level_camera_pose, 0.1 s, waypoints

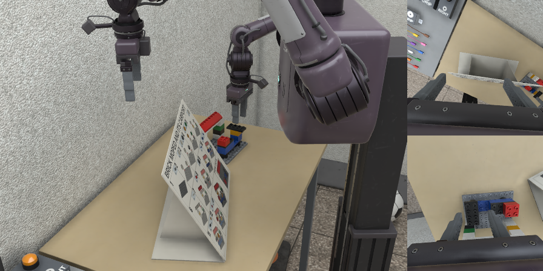R 113 775 1533, 0 100 0, -50 0 -87, 49. L -171 456 1071, 0 100 0, 1 0 100, 110. Base. Camera 902, -1 48 87, 100 1 0
R528694633500600500450500413049 L457614518500600500501500600110 B500500500

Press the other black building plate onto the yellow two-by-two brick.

R531684628500600500451500413049
